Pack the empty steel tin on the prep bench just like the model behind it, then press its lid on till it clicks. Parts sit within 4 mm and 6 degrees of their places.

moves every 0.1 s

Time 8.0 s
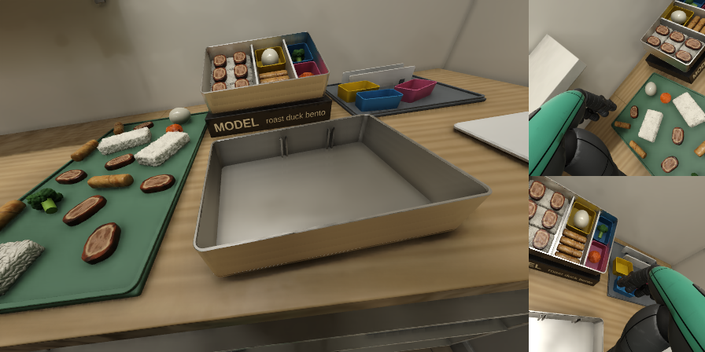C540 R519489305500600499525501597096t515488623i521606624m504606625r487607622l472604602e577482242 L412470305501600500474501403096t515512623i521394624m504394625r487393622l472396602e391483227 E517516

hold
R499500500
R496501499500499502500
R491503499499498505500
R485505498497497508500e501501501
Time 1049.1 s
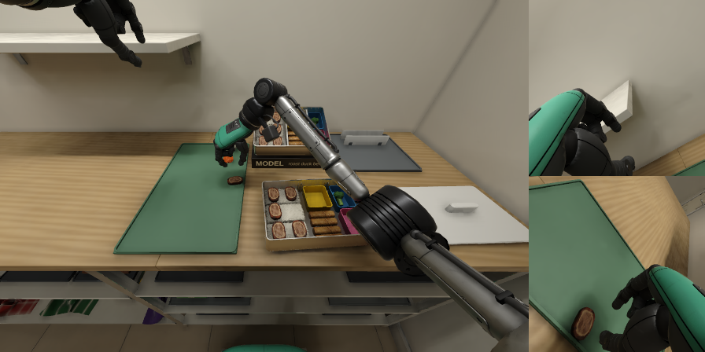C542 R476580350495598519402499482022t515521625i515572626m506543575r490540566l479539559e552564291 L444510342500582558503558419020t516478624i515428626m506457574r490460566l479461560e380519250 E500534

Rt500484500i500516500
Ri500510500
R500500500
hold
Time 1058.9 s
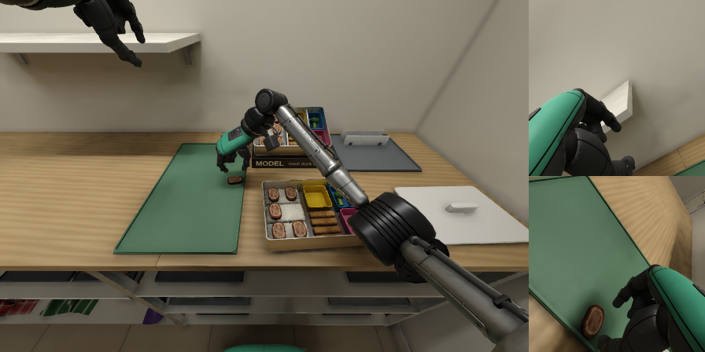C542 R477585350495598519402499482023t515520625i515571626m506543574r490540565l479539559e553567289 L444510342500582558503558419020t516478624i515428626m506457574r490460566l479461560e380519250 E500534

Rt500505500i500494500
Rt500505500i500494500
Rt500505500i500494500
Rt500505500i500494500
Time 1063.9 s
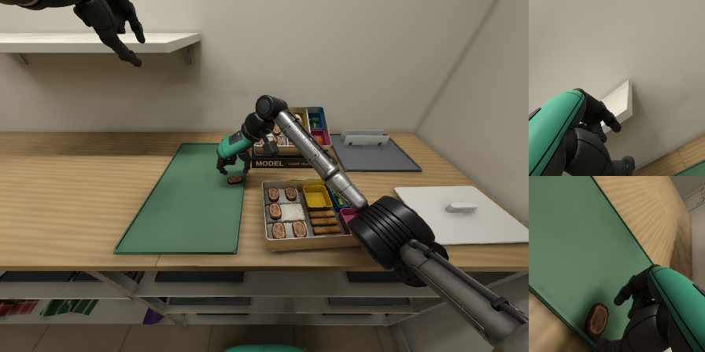C542 R477586351495598520401499484029t515516625i515576625m506544572r491540564l479539557e553569289 L444510342500582558503558419020t516478624i515428626m506457574r490460566l479461560e380519250 E500534

R500487499i500498500
Rt500503500i500497500m500500503r499500502l500500502
Rt500505500i500495500
Rt500506500i500495500r500500502
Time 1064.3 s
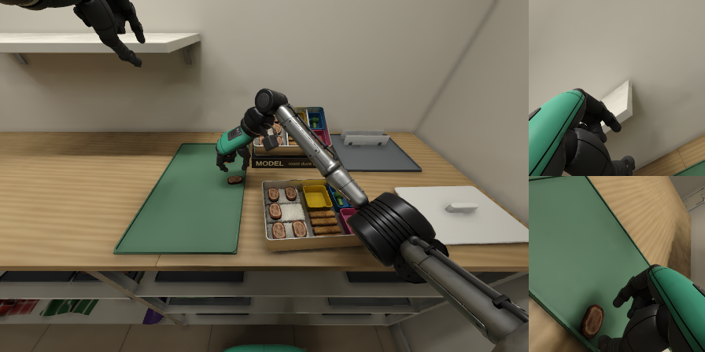C542 R477585350496598519401499484023t515519625i515572625m506543574r490540565l479539559e552567289 L444510342500582558503558419020t516478624i515428626m506457574r490460566l479461560e380519250 E500534

Rt500505500i500495500r500500501
Rt500505500i500495500
Rt500506500i500495500
Rt500506500i500495500
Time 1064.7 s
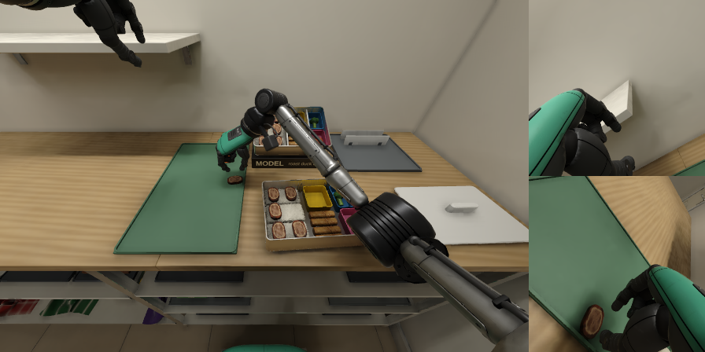C542 R477585350496598520401499484014t515526625i515566625m506544574r490540566l479539559e552567289 L444510342500582558503558419020t516478624i515428626m506457574r490460566l479461560e380519250 E500534

R500497500t500506500i500495500
R500493500t500506500i500495500
R500489499t499506500i500495500
R500487499t500501500i500499500
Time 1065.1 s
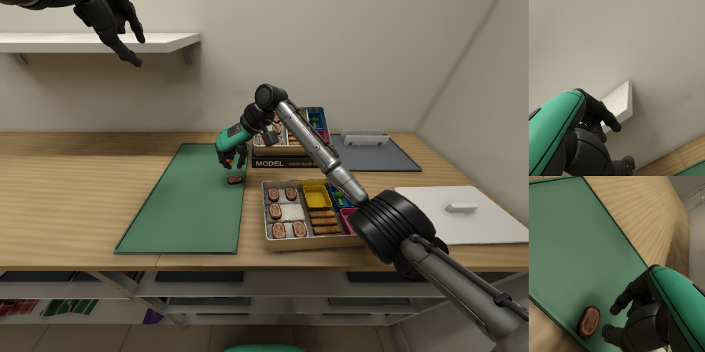C542 R477582350496598520401499484004t515533625i516560626m506544574r490540566l479539559e552566290 L444510342500582558503558419020t516478624i515428626m506457574r490460566l479461560e380519250 E500534

R498489500t500493500i500508500
R496495502500501500500t500486500i499515500
Rt500482500i500518500
R498500501500501500500t500482500i500518500
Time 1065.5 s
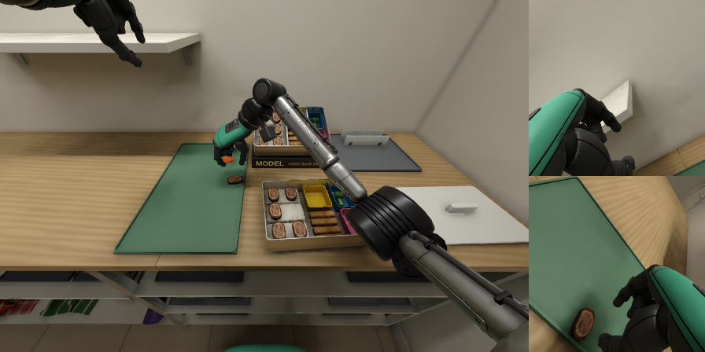C542 R476580351496598519401499485027t515518625i515576626m506544575r490540566l479539559e551565291 L444510342500582558503558419020t516478624i515428626m506457574r490460566l479461560e380519250 E500534

hold
Rt500493499
hold
hold
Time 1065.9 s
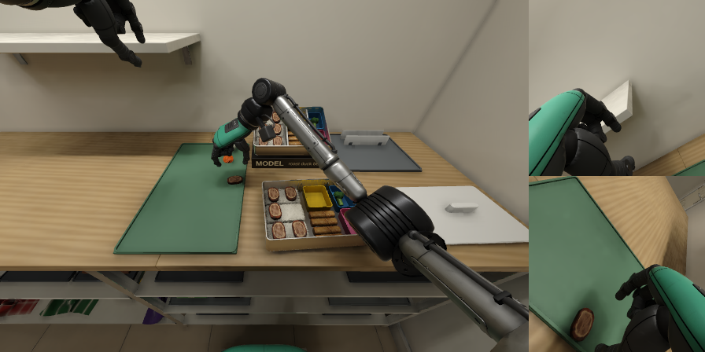C542 R476580351496598520401499485041t515508624i515585626m506544575r490540566l479539559e551565291 L444510342500582558503558419020t516478624i515428626m506457574r490460566l479461560e380519250 E500534

hold
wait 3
R503506499500499501500
R505513498
R504520499
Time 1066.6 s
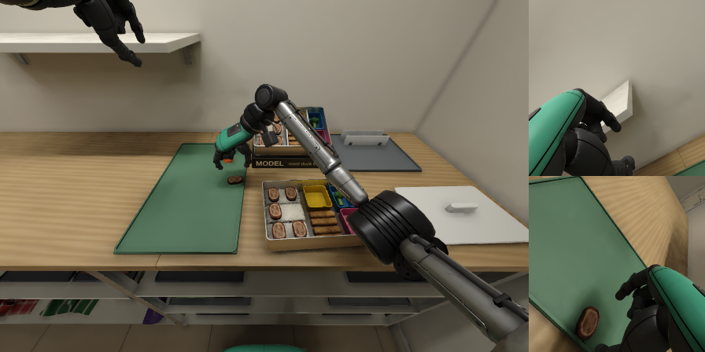C542 R477583350495598520401498484041t515508624i515585626m506544575r490540566l479539559e552567290 L444510342500582558503558419020t516478624i515428626m506457574r490460566l479461560e380519250 E500534

R502523500500500501500
R501525500
R500524500
R500518500
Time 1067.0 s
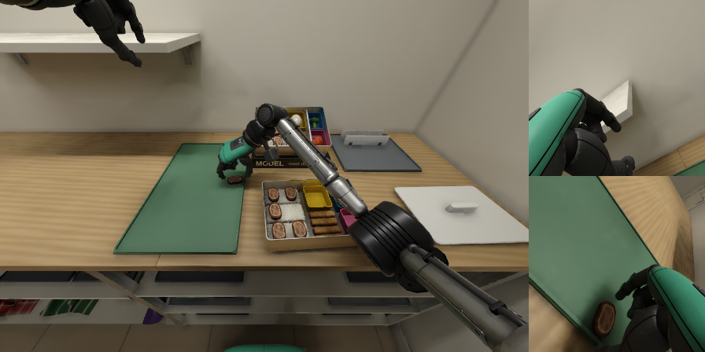C542 R477593351494598519401497484041t515508624i515585626m506544575r490540566l479539559e553571288 L444510342500582558503558419020t516478624i515428626m506457574r490460566l479461560e380519250 E500534

R500513499
R500506499
hold
R500500500
hold
Rt500504500i500498500
Rt500506500i500496500
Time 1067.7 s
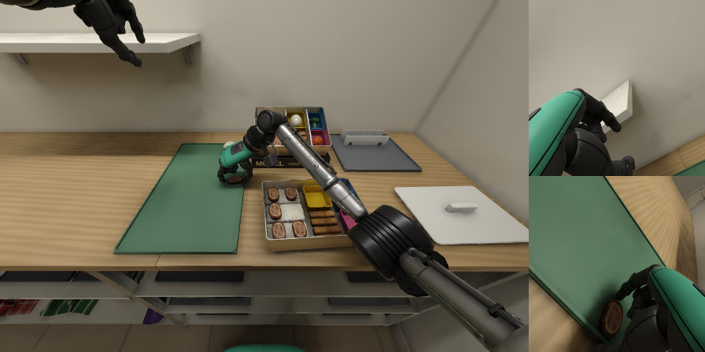C542 R477596351494598519401497484041t515509624i515585626m506544575r490540566l479539559e553573287 L444510342500582558503558419020t516478624i515428626m506457574r490460566l479461560e380519250 E500534

hold
Rt500504500i500496500
Rt500503500i500495500
Rt500503500
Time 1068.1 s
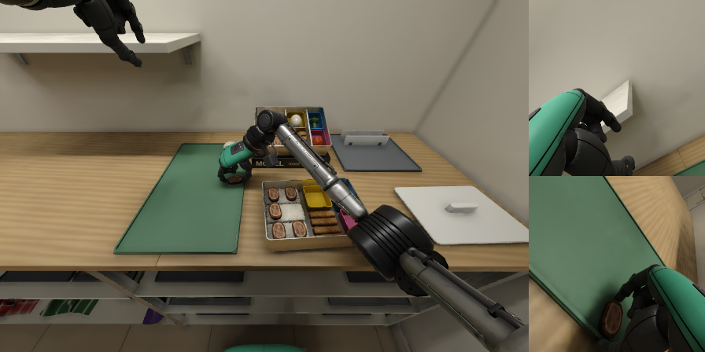C542 R477596351494598519401497484034t515514624i515582626m506544575r490540566l479539559e553573287 L444510342500582558503558419020t516478624i515428626m506457574r490460566l479461560e380519250 E500534

Rt500498500i500495500
Ri500495500
Ri500495500
Rt500503500i500498500m500500499r500500499
Rm500500498l500500499
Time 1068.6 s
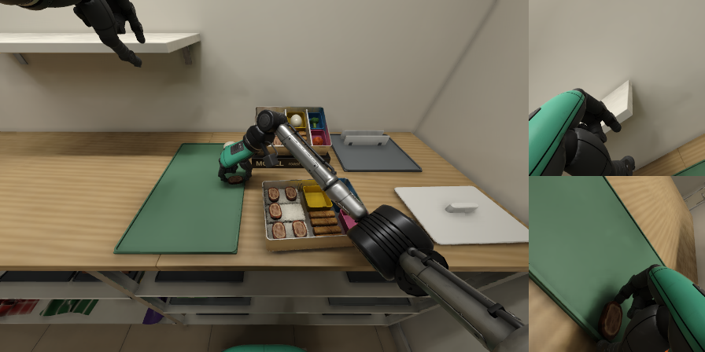C542 R477595350494598520401497484033t515513624i515579626m506544574r490540566l479539559e553573287 L444510342500582558503558419020t516478624i515428626m506457574r490460566l479461560e380519250 E500534

Rt500504500i500498499r500500498l500500498
Rm500500498
Rt500502500
Rr500500499
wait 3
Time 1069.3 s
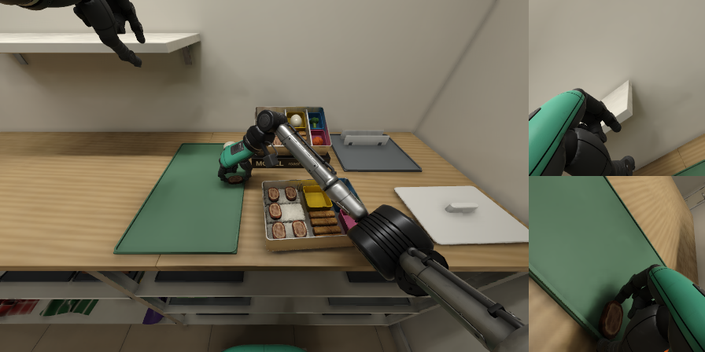C542 R477596351494598520401497484032t515515624i515579625m506544572r490540563l479539558e553573287 L444510342500582558503558419020t516478624i515428626m506457574r490460566l479461560e380519250 E500534

R500494500l500501500
R500488500500500499500
R500489500t500502500
R500495500i501498500
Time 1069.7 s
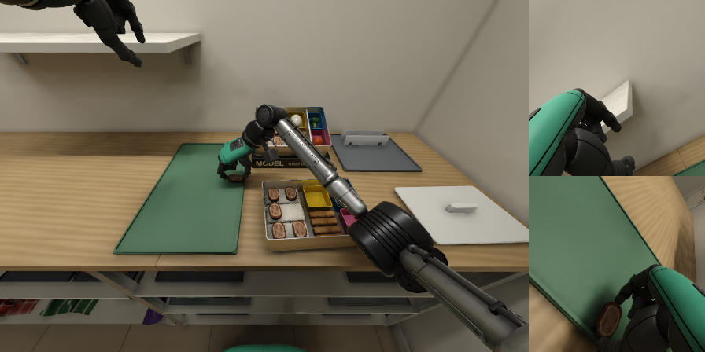C542 R477592351495598520401498484029t515516624i515577625m506544572r490540563l478540557e553571288 L444510342500582558503558419020t516478624i515428626m506457574r490460566l479461560e380519250 E500534

hold
Rt500501500i500498500
Rt500501500
hold
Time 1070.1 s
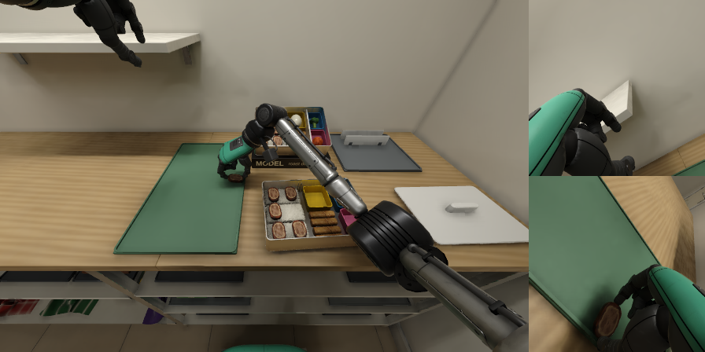C542 R477592351495598519401498484028t515517624i515576625m506544572r490540563l478540557e553571288 L444510342500582558503558419020t516478624i515428626m506457574r490460566l479461560e380519250 E500534

Rt500501500i500498500
Rt500501500
Re505497502
Rt499501500i500498500e512490505
Re517484508
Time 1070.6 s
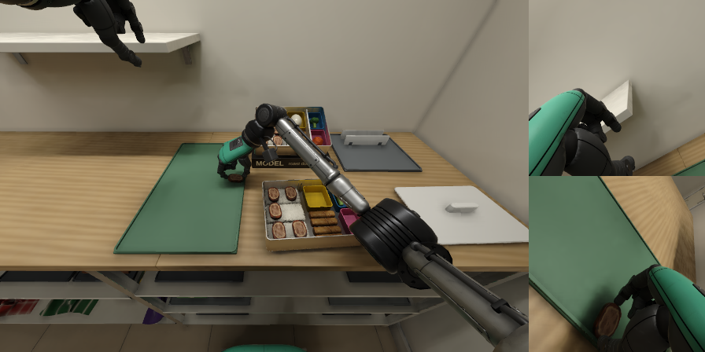C542 R477592350495598519401498484026t515518624i515575625m506544572r490540563l478540557e555569289 L444510342500582558503558419020t516478624i515428626m506457574r490460566l479461560e380519250 E500534

R502499501t500501500e518481508
Rt500501500i500498500e517481508
Re516479508
Re512483506
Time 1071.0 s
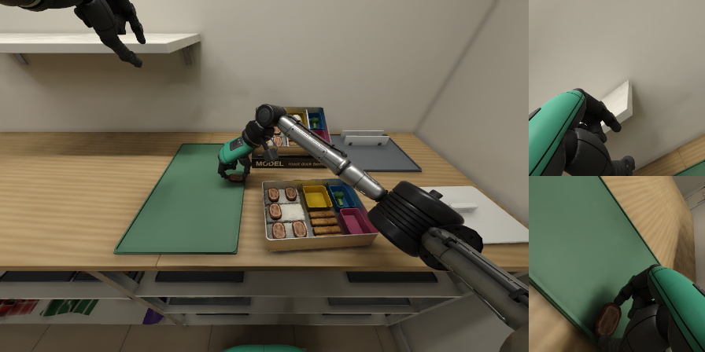C542 R477592350495598519401498484026t515519624i515576625m506544572r490540563l478540557e562561292 L444510343500582558503558419020t516478624i515428626m506457574r490460566l479461560e380519250 E500534

hold
hold
hold
R501495500
